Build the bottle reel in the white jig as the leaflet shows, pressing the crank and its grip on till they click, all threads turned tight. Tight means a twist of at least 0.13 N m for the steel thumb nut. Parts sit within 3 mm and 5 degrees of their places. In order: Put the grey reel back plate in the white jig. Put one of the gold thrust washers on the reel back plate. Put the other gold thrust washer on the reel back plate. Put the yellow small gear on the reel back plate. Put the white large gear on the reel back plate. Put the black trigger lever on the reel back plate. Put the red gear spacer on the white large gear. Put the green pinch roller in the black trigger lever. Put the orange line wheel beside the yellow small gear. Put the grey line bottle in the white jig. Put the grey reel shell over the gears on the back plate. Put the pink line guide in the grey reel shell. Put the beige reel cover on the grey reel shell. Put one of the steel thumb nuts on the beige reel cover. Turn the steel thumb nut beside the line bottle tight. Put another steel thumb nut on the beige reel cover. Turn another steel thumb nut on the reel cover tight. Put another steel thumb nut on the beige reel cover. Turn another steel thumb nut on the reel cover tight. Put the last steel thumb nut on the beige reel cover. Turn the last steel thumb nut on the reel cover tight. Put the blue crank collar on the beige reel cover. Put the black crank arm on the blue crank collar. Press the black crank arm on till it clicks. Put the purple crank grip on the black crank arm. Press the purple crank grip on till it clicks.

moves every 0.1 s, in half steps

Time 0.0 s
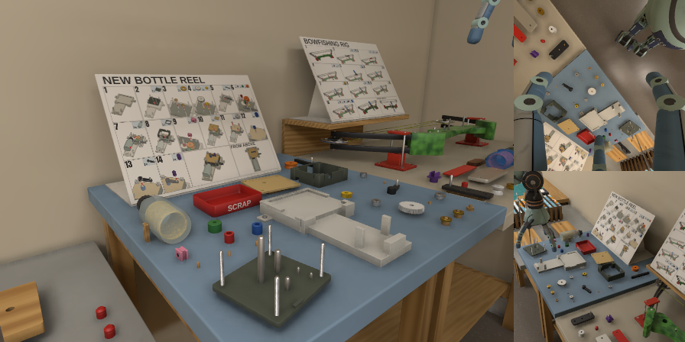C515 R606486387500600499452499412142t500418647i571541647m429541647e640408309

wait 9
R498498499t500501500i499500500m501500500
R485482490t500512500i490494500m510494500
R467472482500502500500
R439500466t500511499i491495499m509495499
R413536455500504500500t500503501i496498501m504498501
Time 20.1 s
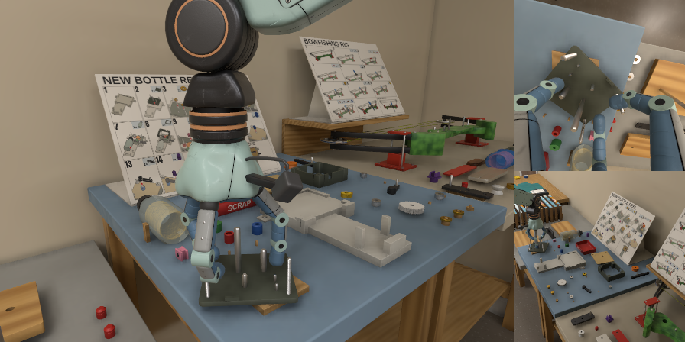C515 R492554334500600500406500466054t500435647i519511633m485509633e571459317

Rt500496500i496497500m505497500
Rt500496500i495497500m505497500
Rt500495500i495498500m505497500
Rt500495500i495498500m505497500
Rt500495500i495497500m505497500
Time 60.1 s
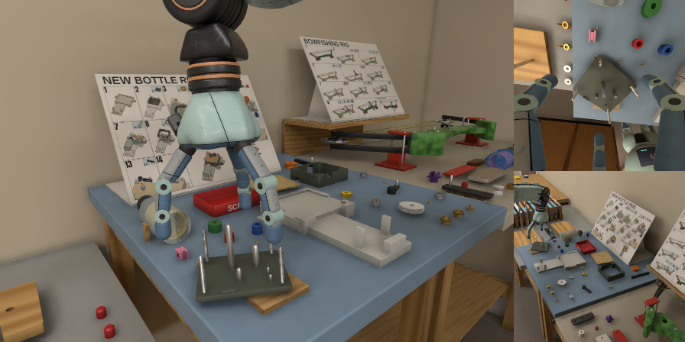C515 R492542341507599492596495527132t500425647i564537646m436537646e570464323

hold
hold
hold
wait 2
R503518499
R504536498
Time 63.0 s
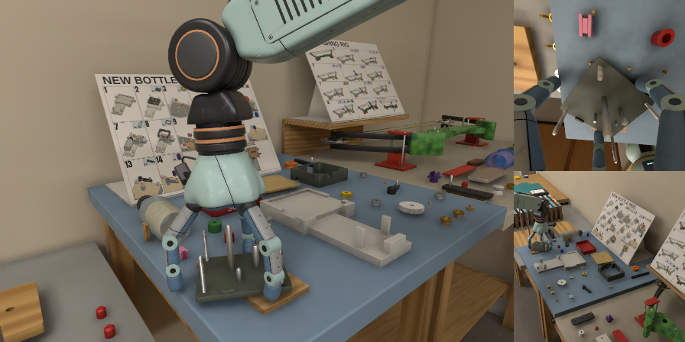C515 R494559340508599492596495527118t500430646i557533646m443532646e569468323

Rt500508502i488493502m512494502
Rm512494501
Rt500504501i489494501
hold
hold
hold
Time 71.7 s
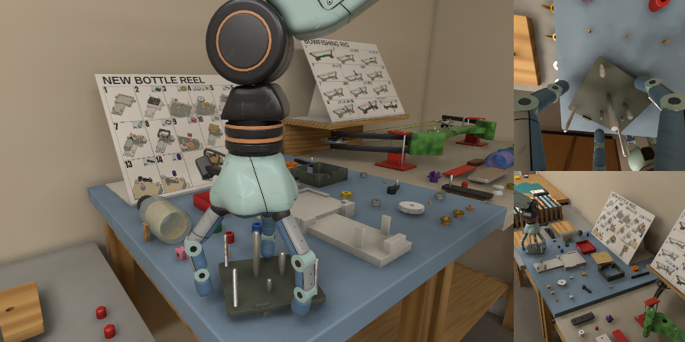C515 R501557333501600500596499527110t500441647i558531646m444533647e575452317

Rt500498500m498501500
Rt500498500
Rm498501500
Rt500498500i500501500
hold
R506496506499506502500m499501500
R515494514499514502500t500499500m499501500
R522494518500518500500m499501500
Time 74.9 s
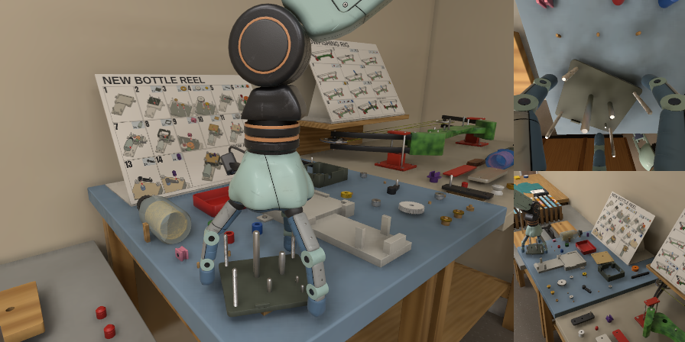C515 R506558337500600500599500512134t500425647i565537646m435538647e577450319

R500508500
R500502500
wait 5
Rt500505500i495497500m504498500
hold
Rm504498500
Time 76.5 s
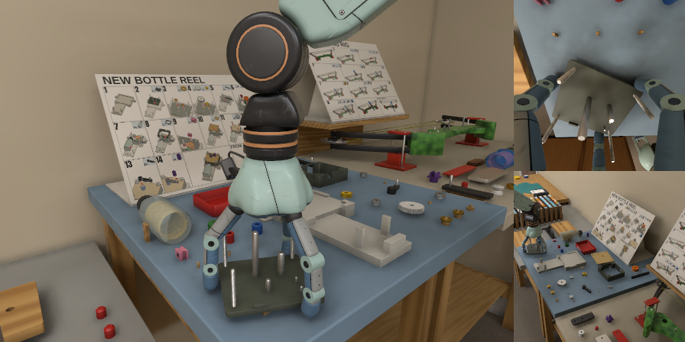C515 R506559337501600500599499512119t500429647i556532646m442533647e577450319

Rt500510501i490495502m510495502
Rt500512501i485492501m515492501
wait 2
Rm514494501
hold
Ri486494501
hold
R500494500
R500480500
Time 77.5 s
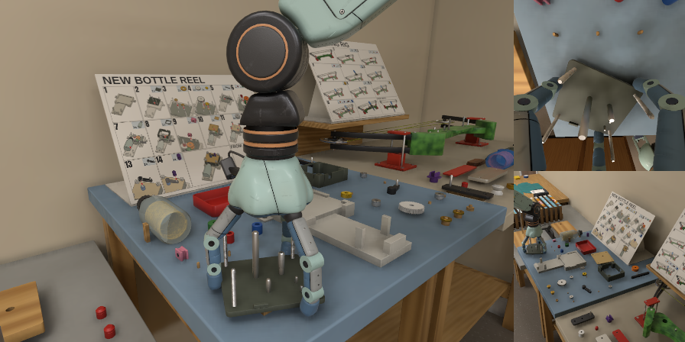C515 R506559337501600500599499512113t500434647i555531647m444531647e577450319

R500476500
hold
R500496500
R500498500
hold
hold
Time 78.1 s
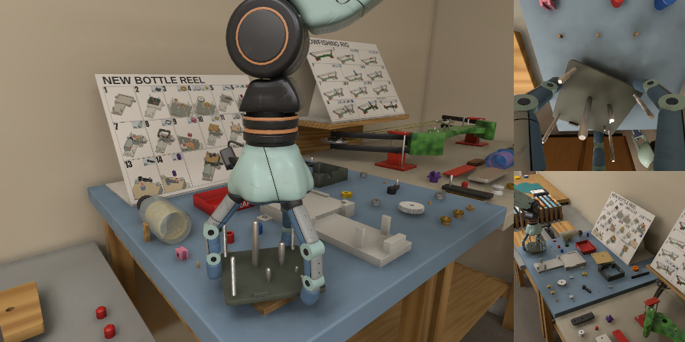C515 R506556337501600500599499512113t500434647i555531647m444532647e578449319

hold
hold
Ri485495501m515494501
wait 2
R504474509
R507452523501496503500
R517458553501488503500
R526480580501482503500
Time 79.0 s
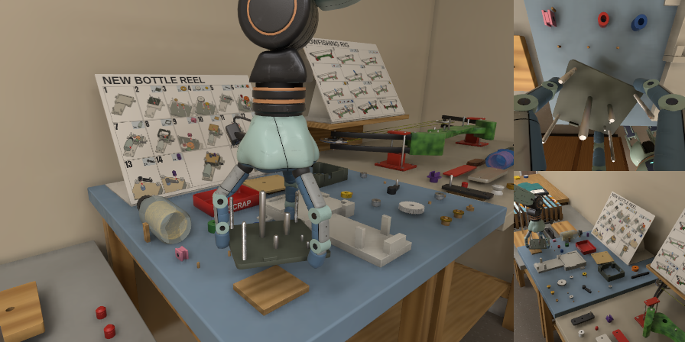C515 R508548346499600500598500519113t500434647i555531647m444532647e581445321

R527490592501480506500
R529494593502480504500
R528494595504480505500
R528494595504480505500
R529492593504478505500
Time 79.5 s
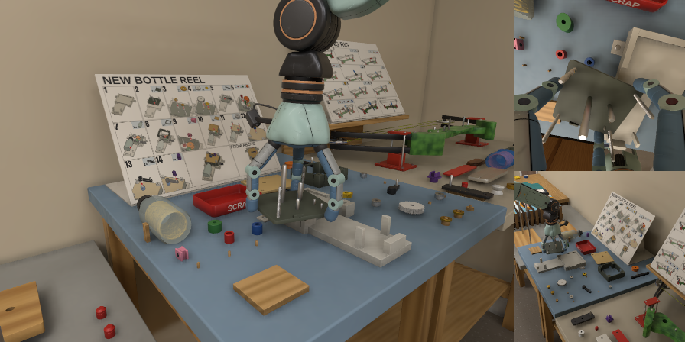C515 R516547372494600502593505538113t500434647i555531647m444532647e587444332

R531494595504478505500m515495501
R528494595504480505500
R526498590505482503500
R520516569503484502500
R514532546502490501500
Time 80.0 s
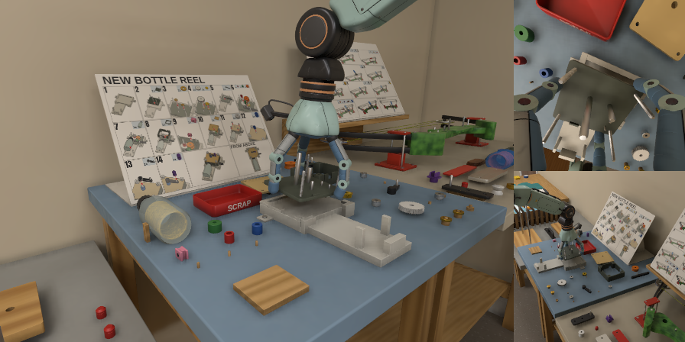C515 R523548394491600503584507553113t500434647i555531647m444532647e591447343

R508526521502496501500
hold
Ri484495500m515494501
hold
hold
hold
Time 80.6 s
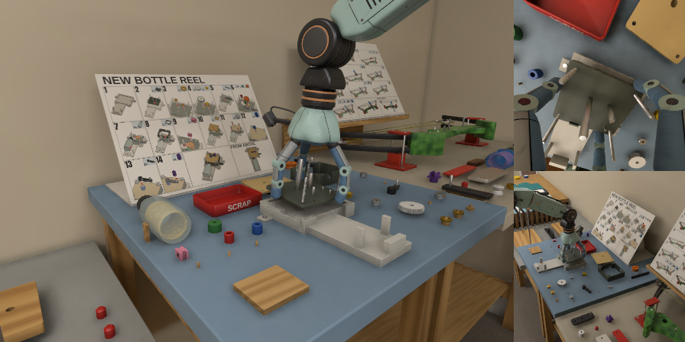C515 R523550396490599503584506554113t500434647i555532647m444532647e591449345

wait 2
R500502500
R500508500
R502510501498498499500
R502508501
R502508501
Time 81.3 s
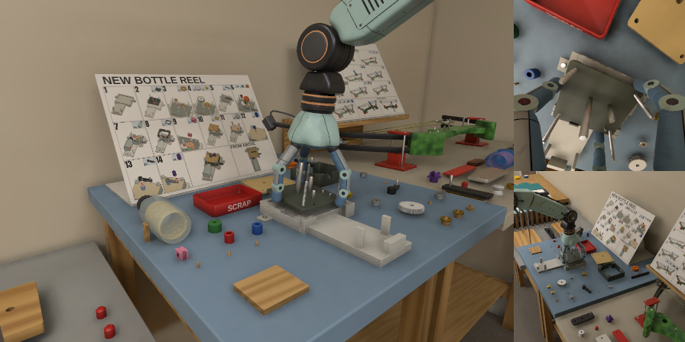C515 R524552396491600503584506555113t500434647i555532647m444532647e590450346

R501508498
R506504499
R507500500
R504500500
R500502500498500499500t500507501m516495501
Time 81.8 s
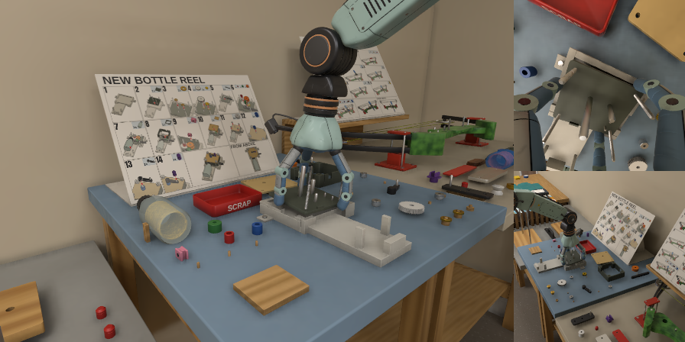C515 R525554396491600503583507555113t500434647i555532647m444532647e590450346

R500502500
hold
hold
R500500500
hold
Ri484496501
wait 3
R500502500499502497500
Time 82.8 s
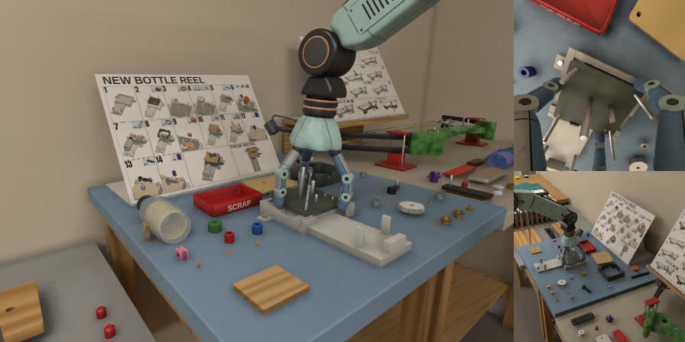C515 R525554396491600502583506555113t500435648i555532647m444533647e590451346

hold
R500502500500500500500
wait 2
R500500500
hold
Rt500504501i488497501m512496501
Rt500501500i496499500m504499500
Rt500499500i501501500m499501500
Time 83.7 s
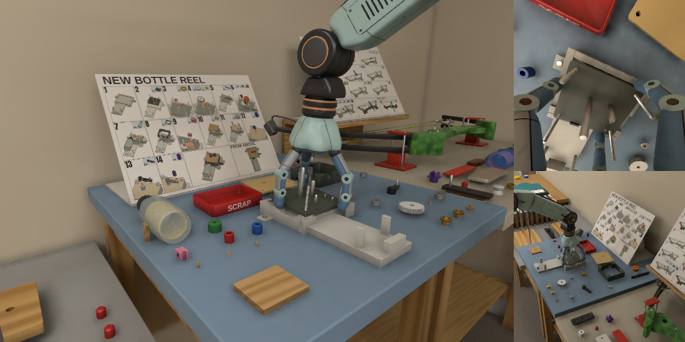C515 R525554396492600502584506554114t500434648i555533647m443533647e590451346

Rt500497500i503502500m497502500
Rt500495500i504502500m496502500
Rt500492499i509505500m492505500
Ri507503500m491505499
Rm492505499
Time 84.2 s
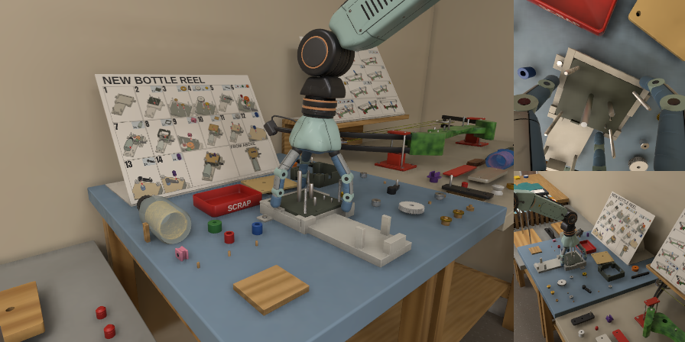C515 R524554396492600502584506554132t500427647i564537647m435537647e590451346

Rm495503499
Rm501500500
Rm503498500
Rm504498500
Rm502499500
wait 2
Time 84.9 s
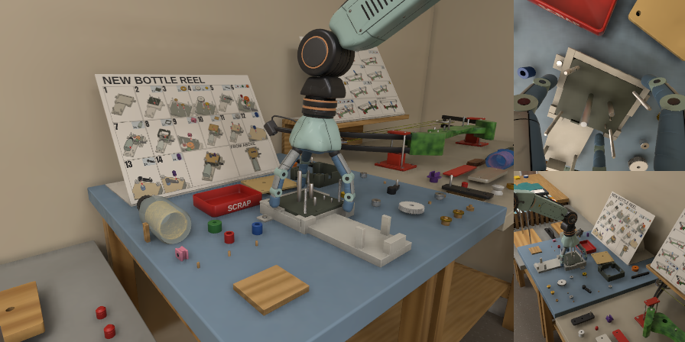C515 R525554396492600502584506554134t500425647i565537647m435538646e590451346

R500476500t500511500i490494500m511494500
R500450500
R500438500t500510500i490494500m511494500
R503438499t500506500i490495500m511494500
R512436500t500504500i490494500m511493500
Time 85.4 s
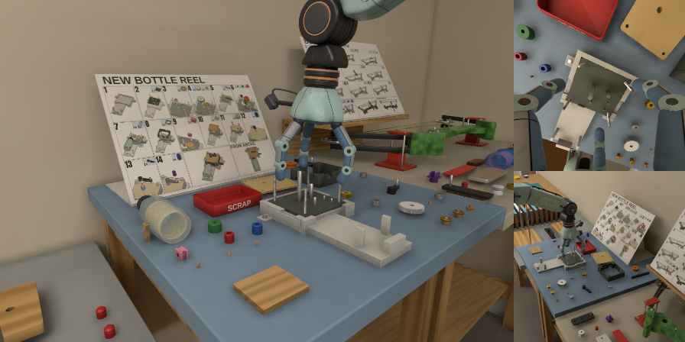C515 R525540396492600502584506554104t500438647i551530647m449529646e593446344

R529444499499496497500t500504500i490494500m511494500
R563470494499492497500t500506500i490494500m511494500
R594498493499490497500t500508500i490494498m511494496
R610510491500488496500t500509500i490494494m510494492
R614514491500486493500t500509500i490494490m511493487
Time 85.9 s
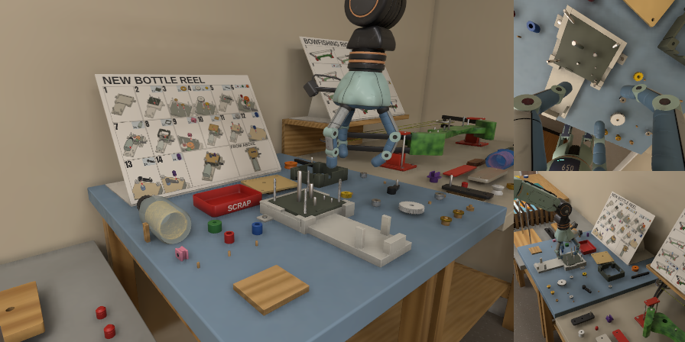C515 R547536394494600502579504561072t500448647i536520643m466520641e604433340

R614516491499486494500t500509500i489494488m510494490
R614516491499488494500t500512494i490494491m510494494
R614516491499488494500t500512490i490495495m509495498
R612516490499486494500t500512487i492495498m505497499
R610516491499488494500t500512491i495497500m504498500
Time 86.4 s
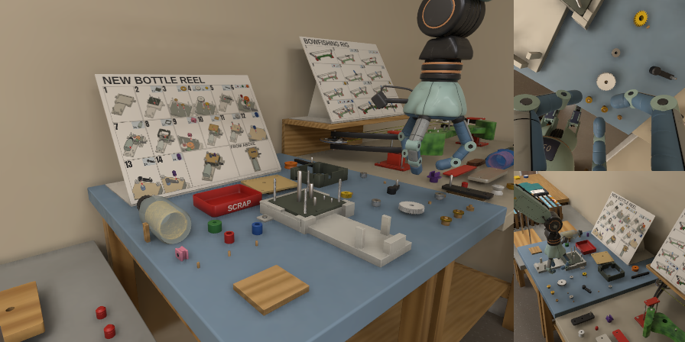C515 R578540391497600500570502571039t500466636i521512632m479512633e617423336

R604518492499488494500t500509495i497498500m502499500
R574530494500492496500t500507498
R540540497500496496500t500505500
R515528498t500505500
hold
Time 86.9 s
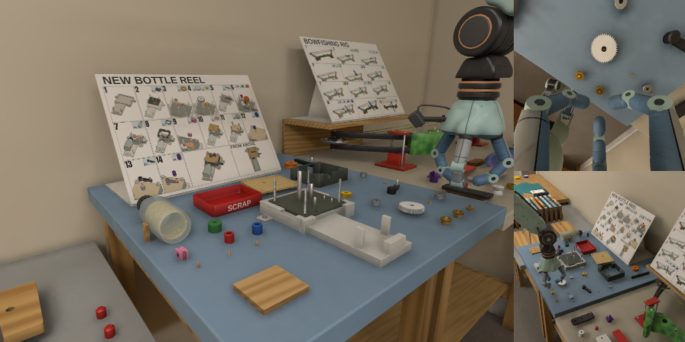C515 R592547390500600500567500574029t500477633i519511633m480511633e622421337

hold
R500500500
hold
hold
hold
hold
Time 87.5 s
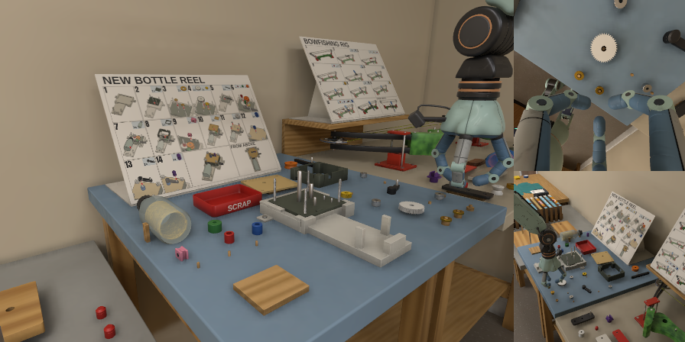C515 R593547390500600500567500574028t500478633i519511633m481511633e622421337

R502520501
R503542502
R503550502
R502548501
R500540500
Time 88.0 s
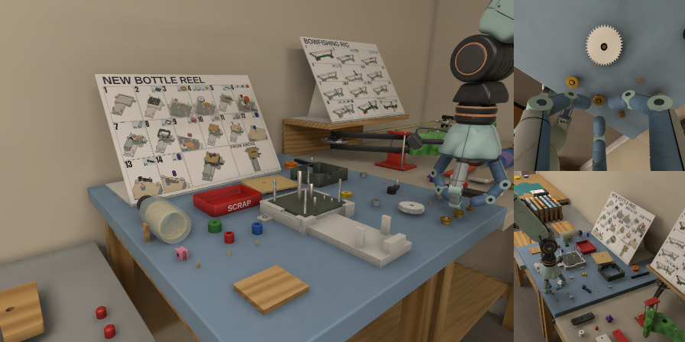C515 R593558390500600500567500574028t500478633i519511633m481511633e619426343

R500530500
R500516500
R500506500
hold
hold
Rt500504500i496498500m505497500
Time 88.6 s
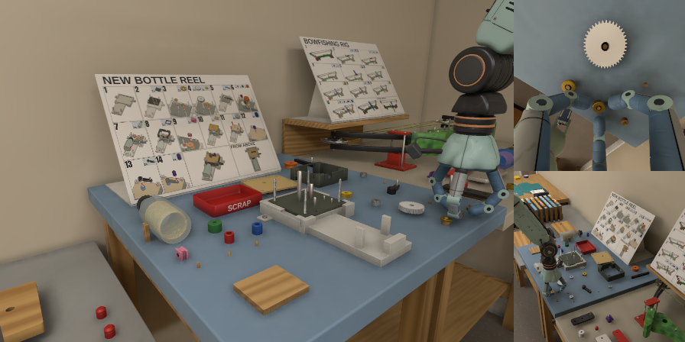C515 R593561390500600500567500574028t500478633i519511633m481511633e617428345

hold
Rt500504500i496498500
Rt500504500i496498500m505497500
Rt500504500i496498500m505497500
Rt500504500i496498500m505497500
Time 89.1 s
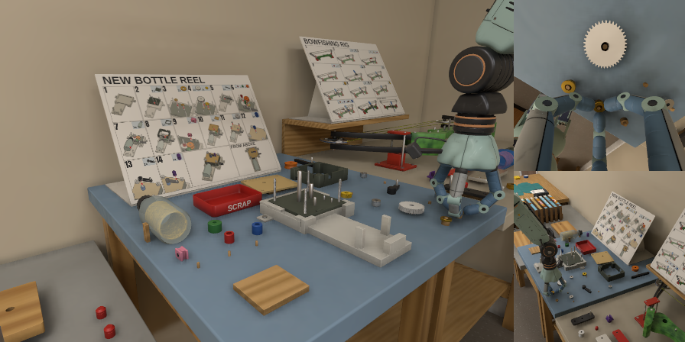C515 R593561390500600500567500574014t500485633i514508633m488507633e617428345

Rt500504500i496497500m505497500
Rt500500499i498499499m502499498
Rt500502498i496498497m504498496
Rt500503497i495497496m505497495
Rm504498498
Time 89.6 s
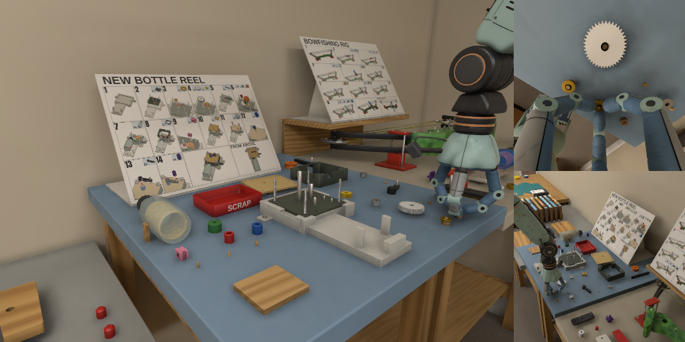C515 R593561390500600500567500574012t500485633i512507632m489506632e617428345

Rt500503498i497498498m503498498
Ri496497497m504498498
hold
hold
R498478499
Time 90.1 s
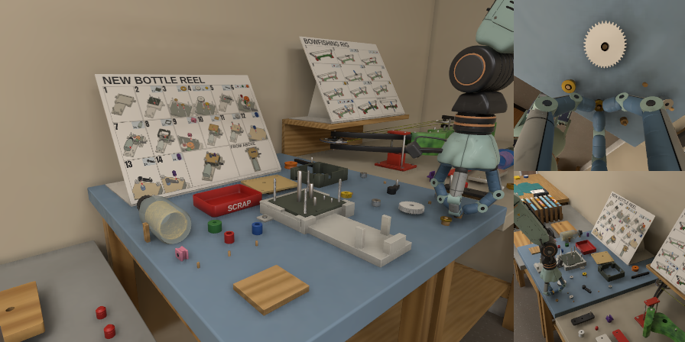C515 R593561390500600500567500574012t500485633i513507632m489506632e617428345

R493454500
R468444501500498500500t500502498i498499498m502499498
R440450502500494500500
R411462503500492500500
R395470505500494500500t500502499i498498499
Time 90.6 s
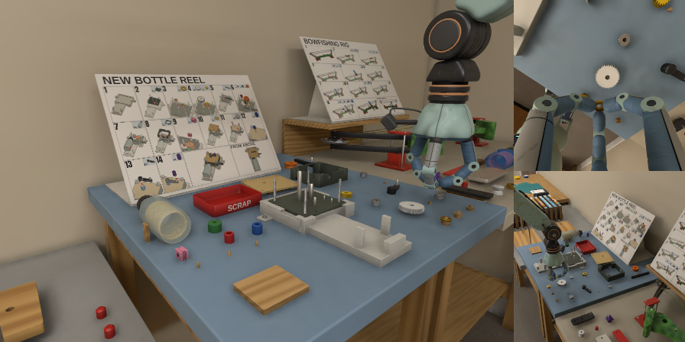C515 R578548391500600500564499577012t500485632i513507632m489506632e616425339

R390472507500494500500
R388472506499492502500
R391474505499492502500
R388474506500492500500i497498498m503499499
R390474507500492500500t500503498m503498498
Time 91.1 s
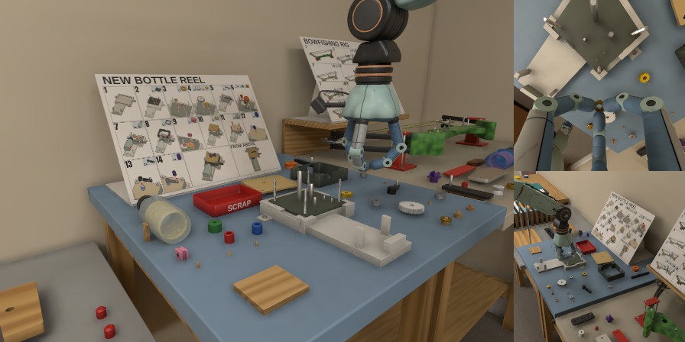C515 R547540393501600500558499582012t500485632i513507632m489506632e603434341

R390474507499492502500i496497497
R393474506501492503500
R398478505501494503500
R425502503500496500500
R456524503500496500500
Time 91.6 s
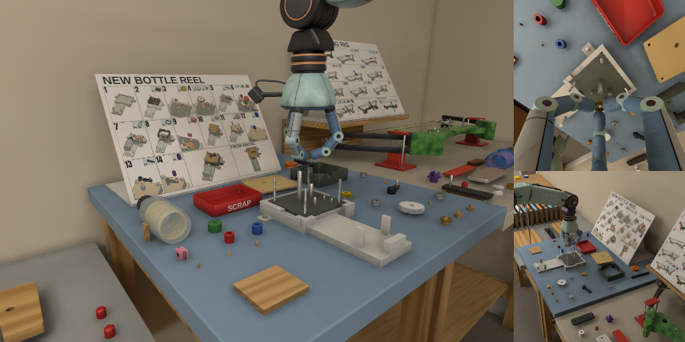C515 R523536394502600500553500585012t500485632i513507632m489506632e589450344

R479522503501498503500
Rt500502499i498498498m502499499
hold
hold
hold
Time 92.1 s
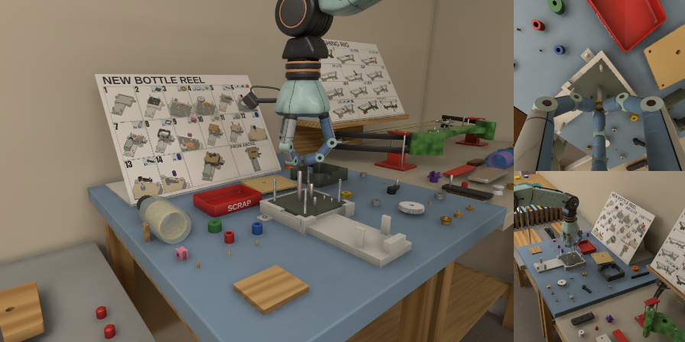C515 R520539394500600500553500585012t500485632i513507632m489506632e588453344

hold
hold
R503506499
R502514501
R500518500
R500516500
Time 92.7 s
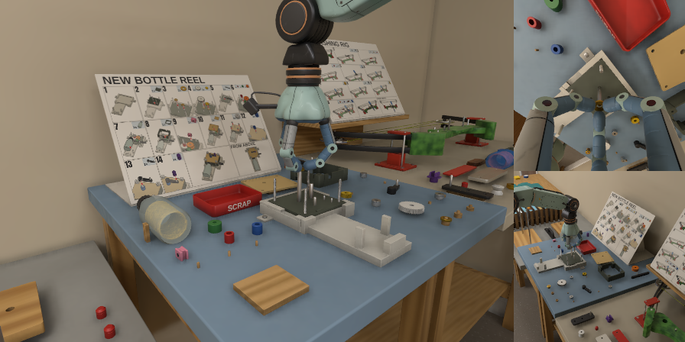C515 R521542394500600500553500585012t500485632i513507632m489506632e587453345

R500510500
hold
hold
hold
R500516500
R500534500
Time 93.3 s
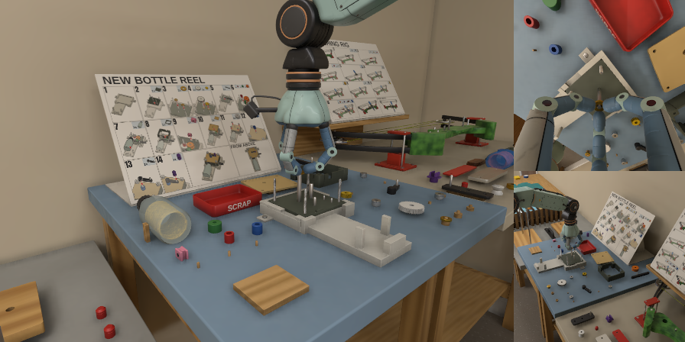C515 R521544394500600500553500585012t500485632i513507632m489506632e587454345

R500542500
R500542500
R500540500
R500536500
R500522500
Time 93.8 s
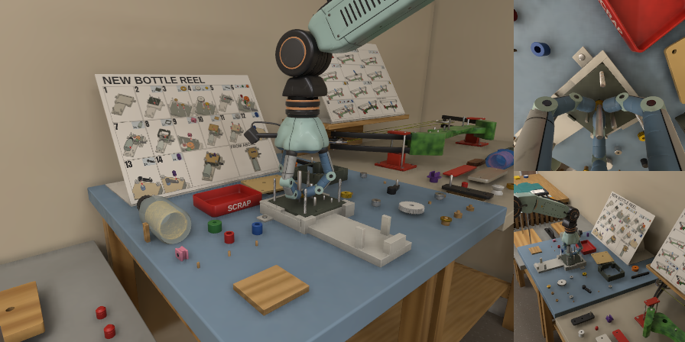C515 R521555394501600500553500585012t500485632i513507632m489506632e585459346

hold
R500500500
hold
Ri498498499m501499500
Rt500501500i499499500
Rt500499500i501501500m499501500
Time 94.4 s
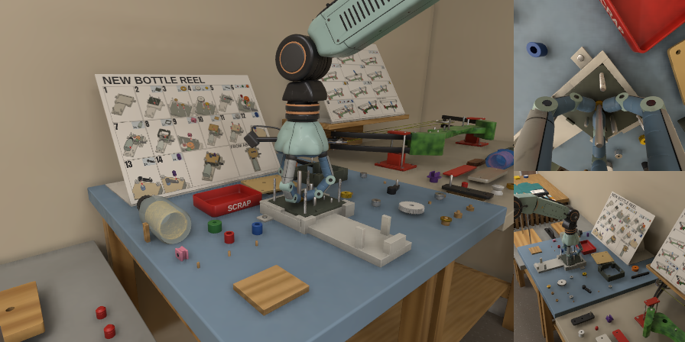C515 R521556394500600500553500585012t500485632i513507632m489506633e585459347

Rt500496500i503502500m497502499
Rt500495500i505503500m496503500
Ri504502500m494503500
hold
hold
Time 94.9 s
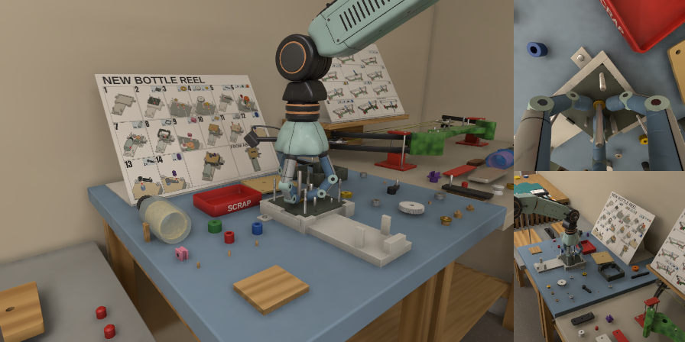C515 R521556394500600500553500585022t500480632i517509632m484509632e585459347

Rm499501500
hold
hold
R500472500
R500444500
R500432500
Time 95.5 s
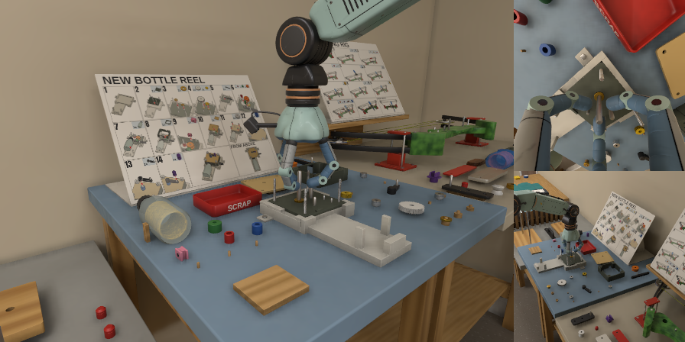C515 R521548394500600500553500585023t500480632i517509632m483510632e586456346

R506432499
R519434496500498500500
R540446492500496500500
R577474487500494500500
R609502481500492500500
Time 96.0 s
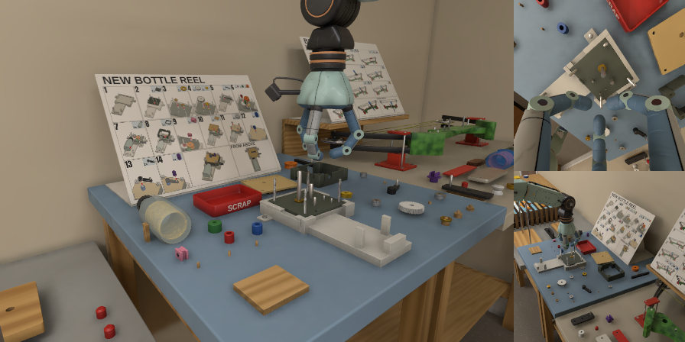C515 R533536392500600500550500587024t500480632i517509632m483510632e594442342

R623514478500490500500
R623514478499490497500
R624516476499490497500
R621516476498490499500
R623516478499490497500
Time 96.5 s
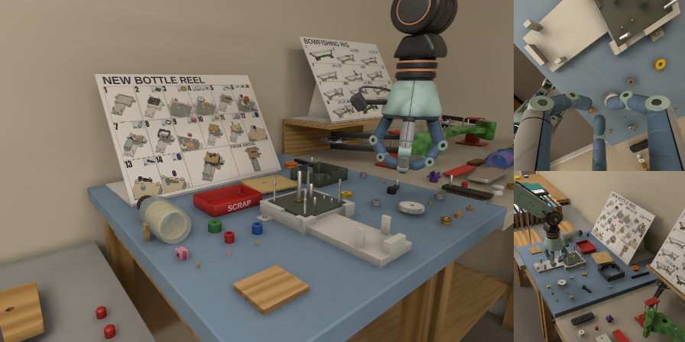C515 R567540385499600500541500591024t500480632i517509632m483510632e612425335

R617520479501492498500
R583532484498494499500
R549542490498496499500
R520530498
hold
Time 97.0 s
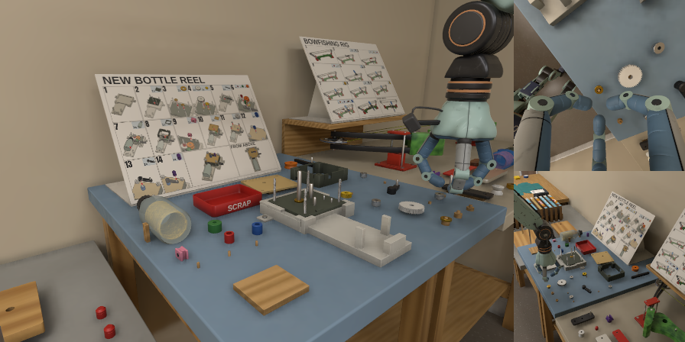C515 R583547382499600500537500593024t500480632i517509632m483510632e619421334

R500500500501500498500
hold
hold
hold
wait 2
R500520500t500498500i502502500m498501500
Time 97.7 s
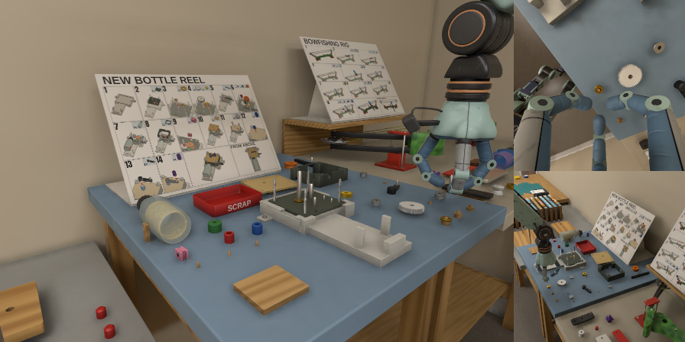C515 R583547382500600500537500593024t500480632i517509632m483510632e619421334

R500542500
R500550500
R500548500
R500540500
R500530500
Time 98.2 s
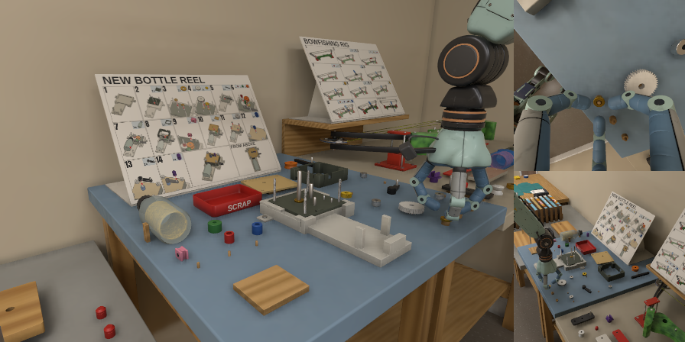C515 R583559382500600500537500593028t500478633i519511632m481511633e614427340

R500516500
R500506500
hold
hold
Rt500505500i497498500m504498500
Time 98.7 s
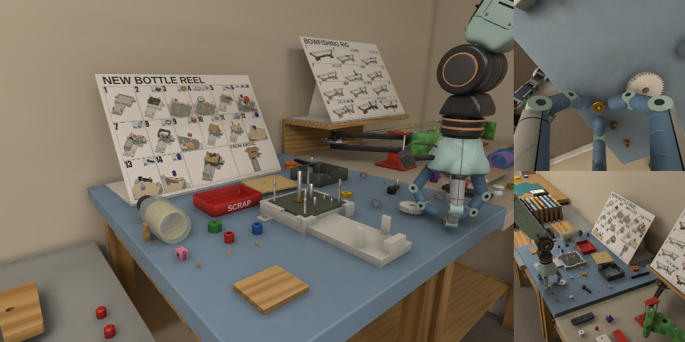C515 R583561382500600500537500593028t500478633i519511632m481511633e613428341

Rt500506500i496498500
Rm504498500
Rt500504500i496498500m504497500
Rt500503500i496498500m504497500
Rt500503500i496498500m504497500
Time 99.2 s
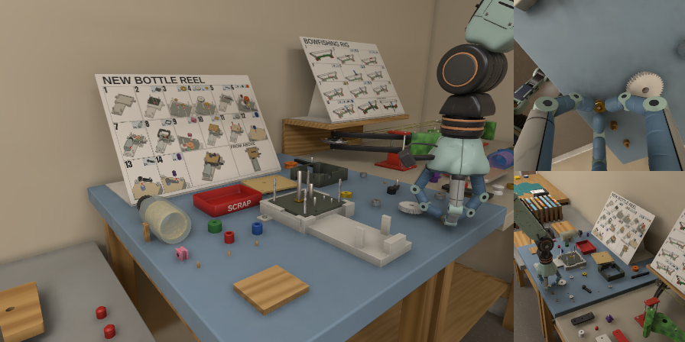C515 R583561382500600500537500593015t500485633i514509632m486507633e613428341

Rt500501500i496497500m505498500
Ri500499500m501500500
Rt500502498i497498498m503498497
Rt500503497i496498496m504498496
Rt500503498
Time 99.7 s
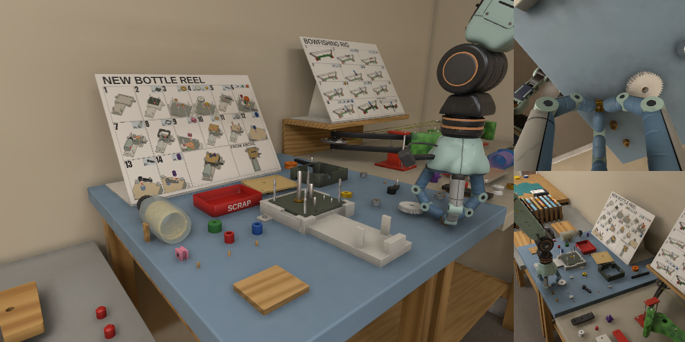C515 R583561382500600500537500593012t500486632i513507632m488506632e613428341

Ri495498497
Rt500503499m504497498
hold
hold
R500474500
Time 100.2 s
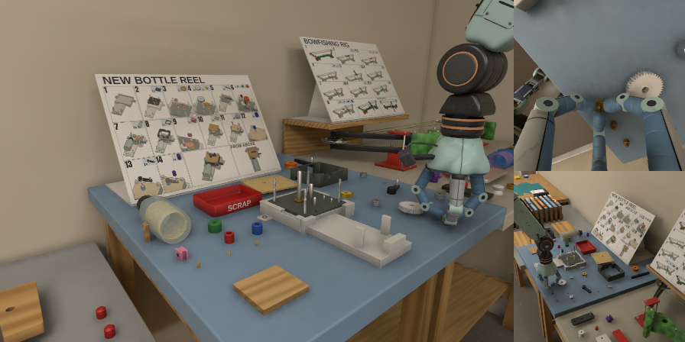C515 R583561382500600500537500593012t500486632i513508632m488506632e613427341

R497446501
R489430503
R477430507
R451442514
R424456523
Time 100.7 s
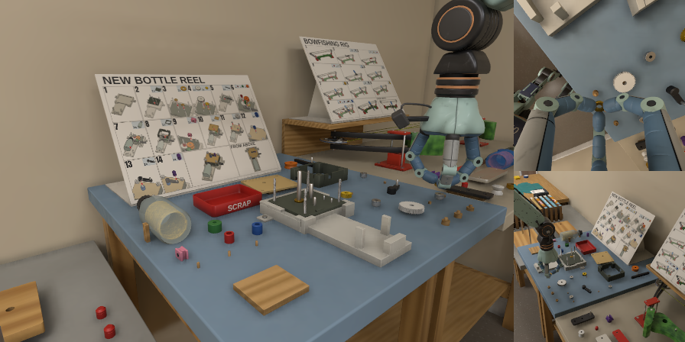C515 R578544384500600501537500593012t500486633i512508632m488506633e617422334

R399478529
R383492536
R378500537t500504498i496497498
R376500536
R379500535
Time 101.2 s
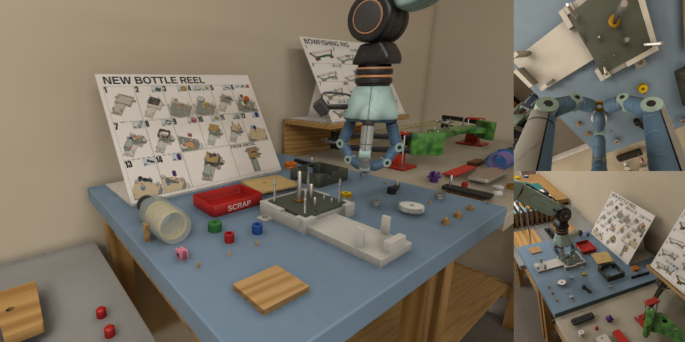C515 R547541393501600500537500593012t500486633i512508632m488506633e602436342

R384504534
R414522524
R448536515
R479526508
R495510504
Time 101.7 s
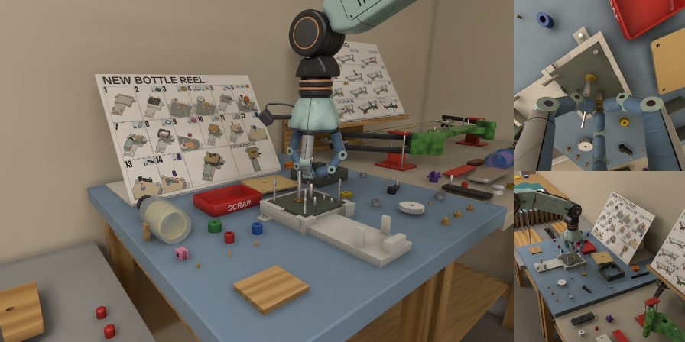C515 R527547399501600500537500593012t500486633i513507633m489506633e589453347

hold
R500500500
hold
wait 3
R500508500
R500514500
